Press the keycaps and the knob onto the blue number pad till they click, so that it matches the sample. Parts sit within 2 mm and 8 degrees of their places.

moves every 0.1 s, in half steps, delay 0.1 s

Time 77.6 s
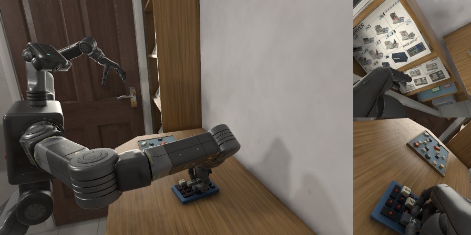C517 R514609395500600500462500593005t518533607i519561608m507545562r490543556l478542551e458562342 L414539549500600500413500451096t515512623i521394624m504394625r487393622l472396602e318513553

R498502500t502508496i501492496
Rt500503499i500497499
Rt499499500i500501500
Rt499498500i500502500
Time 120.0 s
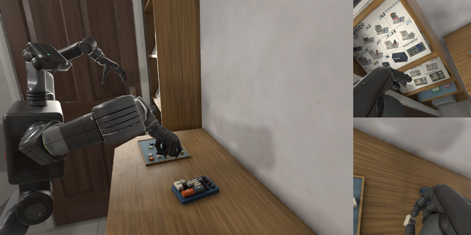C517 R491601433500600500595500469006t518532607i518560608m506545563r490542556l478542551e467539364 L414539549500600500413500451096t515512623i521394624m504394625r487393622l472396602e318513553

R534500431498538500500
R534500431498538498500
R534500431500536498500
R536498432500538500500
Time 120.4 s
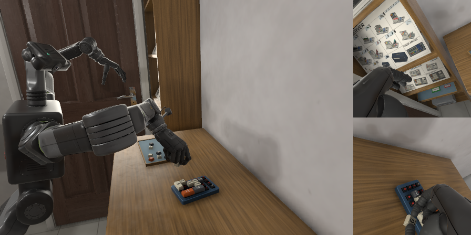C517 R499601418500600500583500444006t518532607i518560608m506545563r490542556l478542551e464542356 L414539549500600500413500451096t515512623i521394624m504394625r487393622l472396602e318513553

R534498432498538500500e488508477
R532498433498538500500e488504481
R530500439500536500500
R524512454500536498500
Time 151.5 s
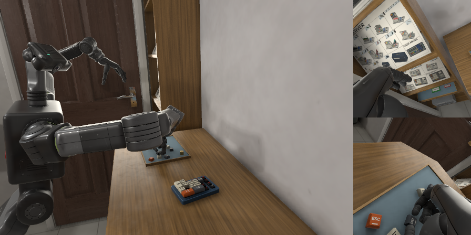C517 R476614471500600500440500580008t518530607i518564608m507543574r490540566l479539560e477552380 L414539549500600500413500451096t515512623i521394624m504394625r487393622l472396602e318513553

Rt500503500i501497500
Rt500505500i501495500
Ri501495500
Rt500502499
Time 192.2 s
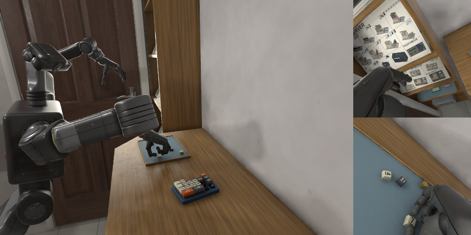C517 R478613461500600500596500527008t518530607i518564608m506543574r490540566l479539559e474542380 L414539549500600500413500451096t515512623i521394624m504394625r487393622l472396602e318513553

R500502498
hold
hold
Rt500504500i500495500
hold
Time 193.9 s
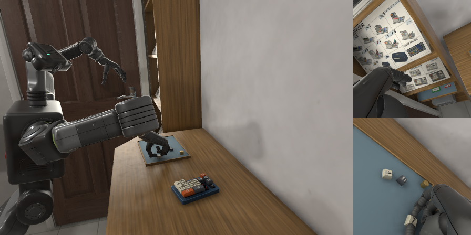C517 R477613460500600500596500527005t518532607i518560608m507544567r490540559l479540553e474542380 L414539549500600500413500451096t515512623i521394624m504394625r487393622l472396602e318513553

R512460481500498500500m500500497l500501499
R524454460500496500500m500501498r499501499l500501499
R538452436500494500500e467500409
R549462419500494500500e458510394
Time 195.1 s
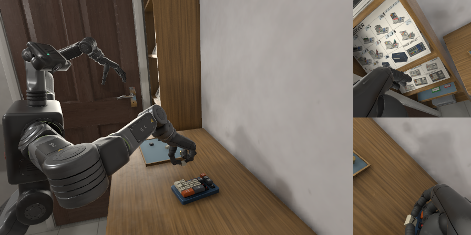C517 R506601416500600500592500540006t518532607i518560608m507545562r490542556l478542551e450559335 L414539549500600500413500451096t515512623i521394624m504394625r487393622l472396602e318513553

R531522451
R518526474
R505520491
R500512498
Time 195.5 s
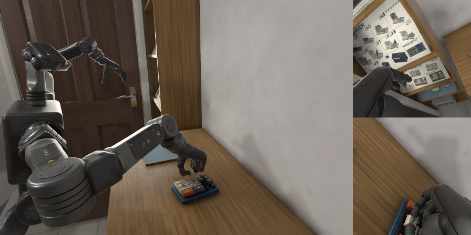C517 R511606409500600500591500541006t518532607i518560608m507545562r490542556l478542551e447562332 L414539549500600500413500451096t515512623i521394624m504394625r487393622l472396602e318513553

hold
hold
R498498502
R498498502500498500500
hold
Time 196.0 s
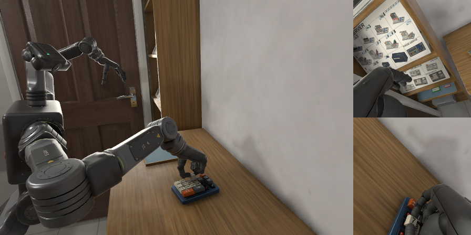C517 R510607409500600500591500542006t518532607i518560608m507545562r490542556l478542551e446562332 L414539549500600500413500451096t515512623i521394624m504394625r487393622l472396602e318513553

hold
R500502500
R500508500
R498510500
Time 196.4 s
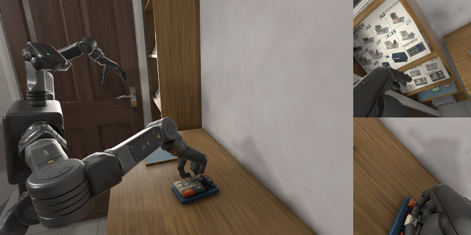C517 R511608409500600500591500542006t518532607i518560608m507545562r490542556l478542551e446562332 L414539549500600500413500451096t515512623i521394624m504394625r487393622l472396602e318513553

R498510502
R498508502
R500506500t501508496i502492496
R500502500t500503499i500497499
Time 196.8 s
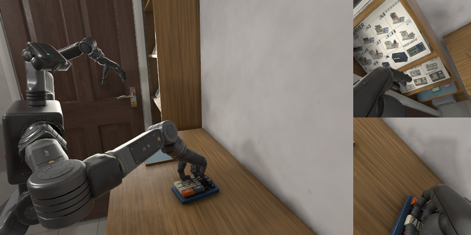C517 R511610409500600500591500542006t518532607i518560608m507545562r490542556l478542551e446563332 L414539549500600500413500451096t515512623i521394624m504394625r487393622l472396602e318513553

Rt500499500i500501500
Rt500498500
Rt500497501i500502500
Rt500497500i500502500
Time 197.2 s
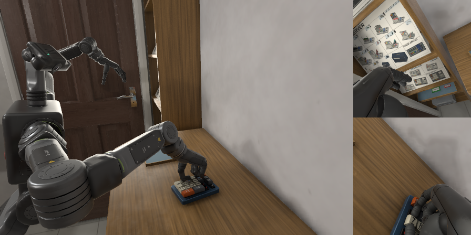C517 R511610409500600500591500542007t518531606i518561608m507545562r490542556l478542551e446563332 L414539549500600500413500451096t515512623i521394624m504394625r487393622l472396602e318513553

R498498500
R498490500t500497500i500502500
R496482498i499502500
R483484490497498506500t499500501m500499503r500499502l500499502
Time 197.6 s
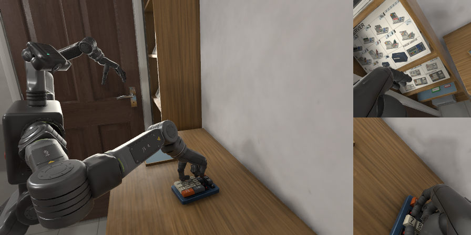C517 R510609409500600500591500542011t518529606i518563608m507545562r490542556l478542551e446563332 L414539549500600500413500451096t515512623i521394624m504394625r487393622l472396602e318513553

R470492481493498513500t500502500m500498507r500499504l500499503
R477500486m500498507r500497505l501498506
R491506495498500504500m500499507r500499506l500499504
R500510500t500501500m500500505l500500502
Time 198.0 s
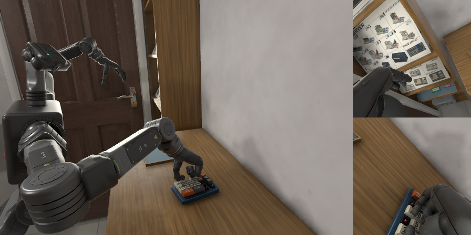C517 R506608406494600497590506542009t518530607i518564608m507543569r490540561l478540555e444563330 L414539549500600500413500451096t515512623i521394624m504394625r487393622l472396602e318513553

R500510502r500501503l500500502
R498514500r500500502
R498516500i500501501r500500502
R498516500l500500501
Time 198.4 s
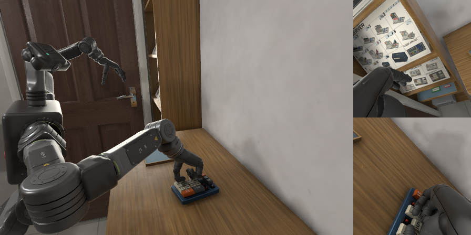C517 R506609406495600498590506542007t518531607i518563606m507543573r490540565l478540558e444564330 L414539549500600500413500451096t515512623i521394624m504394625r487393622l472396602e318513553

hold
Ri499502503l501500501
Ri499503504
R498510500
R498500498t499499500i499503505l500499501
R496486502
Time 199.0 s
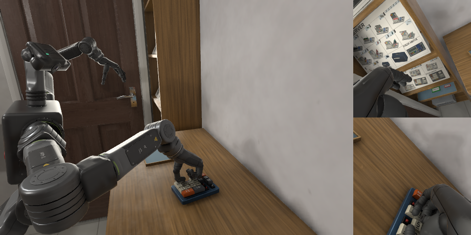C517 R506609406495600498590506542007t518531607i518563607m507543573r490540566l479540559e444564330 L414539549500600500413500451096t515512623i521394624m504394625r487393622l472396602e318513553

R496476518498504500500i499503503
R492468541500506498500i500501500
R485466572500510498500i500499498m500500501e544454538 Le500500500
R477468601500514498500t501501500e562434562
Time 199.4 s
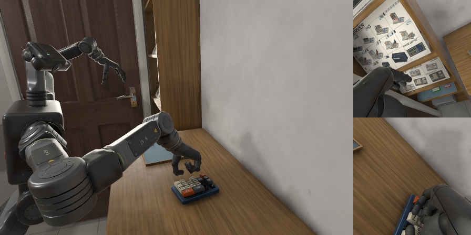C517 R504604414495600498592506538009t517530606i517565610m507543574r490540566l479539560e450559335 L414538549500600500413500451096t515512623i521394624m504394625r487393622l472396602e318513553

R475478615500516498500e568428578
R473494619502516498500i500499499
R473500619502516498500
R473498621502518496500
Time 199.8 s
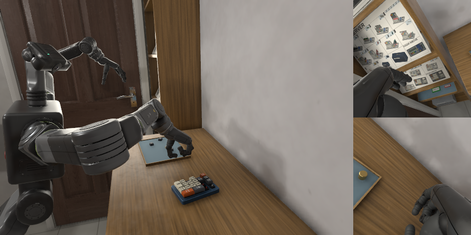C517 R500601436496600499596504528008t518531606i518564608m507543574r490540566l479539560e461548348 L414539549500600500413500451096t515512623i521394624m504394625r487393622l472396602e318513553

R473498619502518496500e549452630
R473500617502516496500e537460635
R473512613502516496500e529478634
R474528607502516498500e521492631
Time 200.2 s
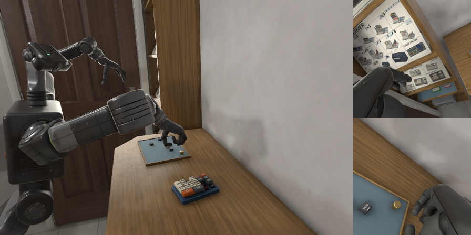C517 R494601462499600499599501516008t518531606i518564608m507543574r490540566l479539560e472538376 L414539549500600500413500451096t515512623i521394624m504394625r487393622l472396602e318513553

R480536582502512498500
R487530551502506498500
R494526521
R498516504
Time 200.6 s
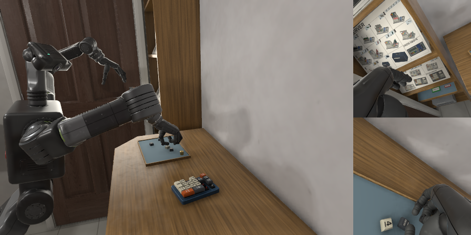C517 R490609478500600500600500509008t518531606i518564608m507543574r490540566l479539560e475538399 L414539550500600500413500451096t515512623i521394624m504394625r487393622l472396602e318513553

R500508496
R500502498500500500500
R500498498
hold
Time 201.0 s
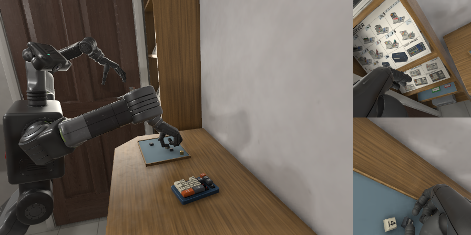C517 R491611478500600500600500508008t518531606i518564608m507543574r490540566l479539560e475540400 L414539549500600500413500451096t515512623i521394624m504394625r487393622l472396602e318513553

R498498498
R498508498
R498516496
R500514496
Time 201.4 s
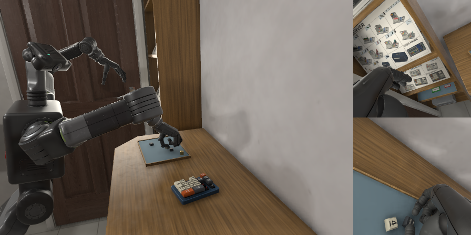C517 R490612478500600500600500509008t518531606i518564608m507543574r490540566l479539560e476540400 L414539549500600500413500451096t515512623i521394624m504394625r487393622l472396602e318513553

R500508498
hold
hold
Rt500502500i501497500
Rt500504500i501495500
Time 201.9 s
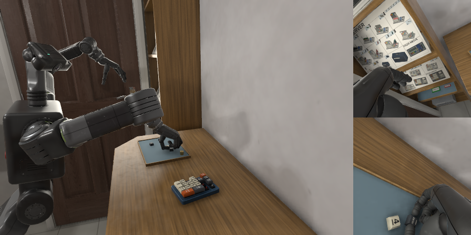C517 R490614478500600500600500509008t518531606i518564608m507543574r490540566l479539560e476541401 L414539549500600500413500451096t515512623i521394624m504394625r487393622l472396602e318513553

Ri501495500
Ri500495500
Rt500502498i500496498m500500499
Rt500506496i501493496m500500497r500500497l501501498
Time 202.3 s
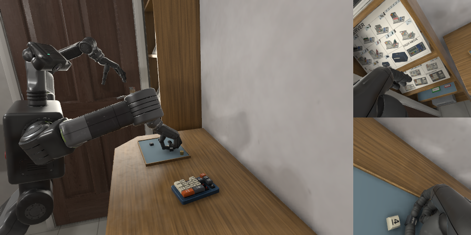C517 R490614478500600500600500509004t518532607i518560609m507543574r490540566l479539560e476541401 L414539549500600500413500451096t515512623i521394624m504394625r487393622l472396602e318513553

Rt501510494i502491494
Rm500500497r500500497l501500497
Rt501512494i502489494m500500497r500500497l500500497
Rt501511495m500500497
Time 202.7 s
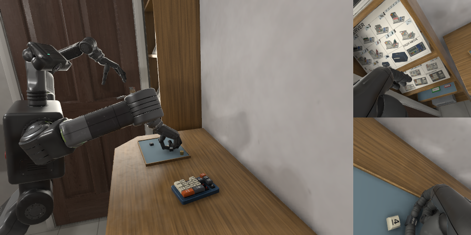C517 R490614478500600500600500509005t518532607i518560608m507543571r490540563l479539557e476541401 L414539549500600500413500451096t515512623i521394624m504394625r487393622l472396602e318513553

Rm500500497r500500497l500500498
R500496498m500500497r500500497l501501498
R498486498
R500474496m500500497r500501497l500501498
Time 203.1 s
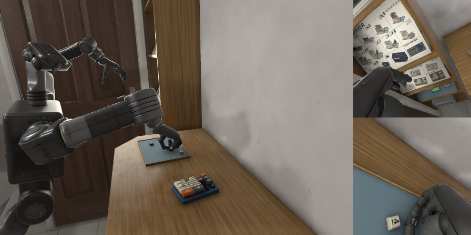C517 R490613478500600500600500509005t518532607i518560608m507543567r490540559l479540554e476541400 L414539549500600500413500451096t515512623i521394624m504394625r487393622l472396602e318513553

R503462486500506500500
R509456471500512500500e492476477
R517454448500522500500m500501498r499501499l500501499e490474463
R523458429500532500500e491482453
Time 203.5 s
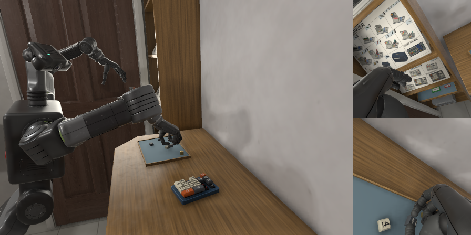C517 R492606474500600500600500502005t518532607i518560608m507543564r490541557l479541552e474537395 L414539549500600500413500451096t515512623i521394624m504394625r487393622l472396602e318513553

R527472421500536500500e491486451
R526492417500538500500m500501499r500501499l500500499
R528496417500538500500
R528498417498538500500
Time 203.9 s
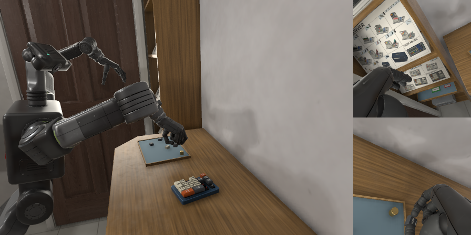C517 R497601459500600500598500479005t518532607i518560608m507545563r490542556l478542551e473535387 L414539549500600500413500451096t515512623i521394624m504394625r487393622l472396602e318513553

R528498417498538500500
R528498417500538500500e490504455
R528498417500538500500
R528498417498538500500
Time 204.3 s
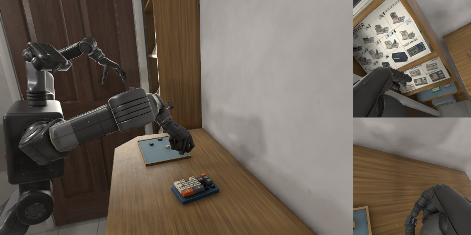C517 R504601439500600500586500449006t518532607i518560608m507545562r490542556l478541551e471538374 L414539549500600500413500451096t515512623i521394624m504394625r487393622l472396602e318514553

R528498417498538500500
R526500417500538500500
R526500419500538500500e489510465
R525502425498538500500e489506471
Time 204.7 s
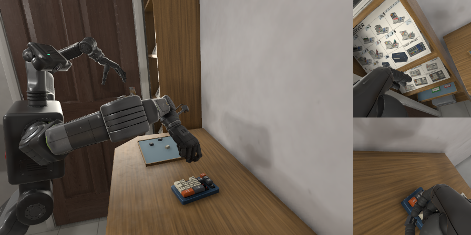C517 R510601424500600500571501429006t518532607i518560608m507545562r490542556l478541551e469540367 L414539549500600500413500451096t515512623i521394624m504394625r487393622l472396602e318513553

R519512444498536498500e497508486
R511524465500534498500
R504524482500526500500
R501518494498518500500
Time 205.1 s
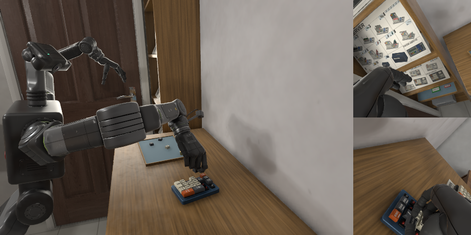C517 R514605411500600500547500412006t518532607i518560608m507545562r490542556l478541551e469543364 L414539549500600500413500451096t515512623i521394624m504394625r487393622l472396602e318513553

R500508500
hold
hold
hold
hold
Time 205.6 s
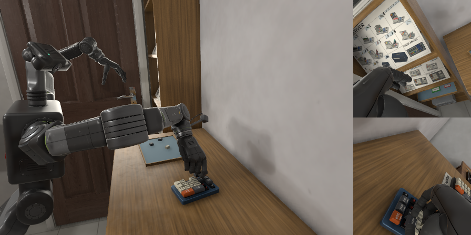C517 R514607411500600500542500409006t518532607i518560608m507545562r490542556l478541551e470543365 L414539549500600500413500451096t515512623i521394624m504394625r487393622l472396602e318513553

R498498502
hold
R498496500
hold
hold
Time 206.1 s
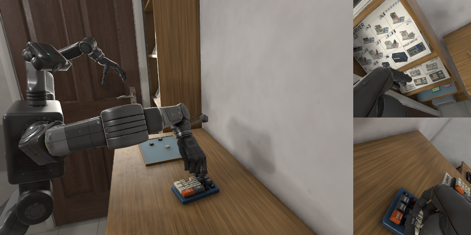C517 R514607411500600499542499409006t518532607i518560608m507545562r490542556l478541551e470543365 L414539549500600500413500451096t515512623i521394624m504394625r487393622l472396602e318513553

R498498500
R498502500
R500506500
R500508498
R500508498
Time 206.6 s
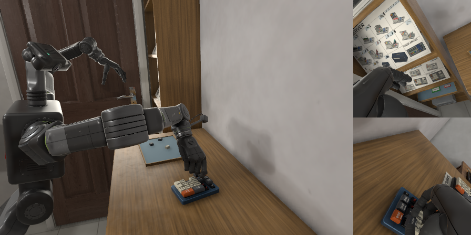C517 R515608411500600500542500409006t518532607i518560608m507545562r490542556l478541551e470544365 L414539549500600500413500451096t515512623i521394624m504394625r487393622l472396602e318513553

R500506498
hold
R498498500
hold
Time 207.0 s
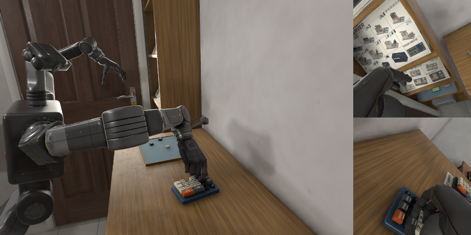C517 R515609411500600500542499409006t518532607i518560608m507545562r490542556l478541551e470544365 L414539549500600500413500451096t515512623i521394624m504394625r487393622l472396602e318513553

hold
Rt500506497i501494497
Rt500501500i500499500
R498494500t500499500i500501500
R496490502502498502500t500498500i500502500
R485490515508498503500t500497501i500503500
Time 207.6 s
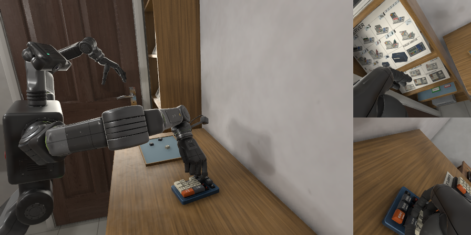C517 R515608411500600500543500410007t518531607i518561608m507545562r490542556l478541551e470544365 L414539549500600500413500451096t515512623i521394624m504394625r487393622l472396602e318513553

R474494527513500505500t500499500i500503500m500499504r500498502l500499501
R480500520510500503500m500499506r500498506l501498505
R491506507504500502500t500501499l500499504
R498510500m500500506l501499503
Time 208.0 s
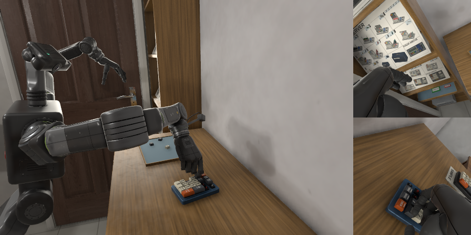C517 R511608415497600506543507410009t518530607i518564608m507544567r490540560l478540554e470544365 L414539549500600500413500451096t515512623i521394624m504394625r487393622l472396602e318513553

R500510500m500500506r500500502l500500502
R498514500r500500502
R498516500i499501501r500500502l500500502
Rr500500502
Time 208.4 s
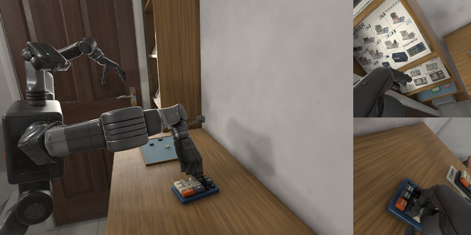C517 R511609415498600506542506410008t518530607i518562606m507544573r490540563l478540557e470545365 L414539549500600500413500451096t515512623i521394624m504394625r487393622l472396602e318513553

R500514500i499502503r500500502l501500502
hold
Ri499503504
R498510500i499503505e500498502
R498498500e498494500
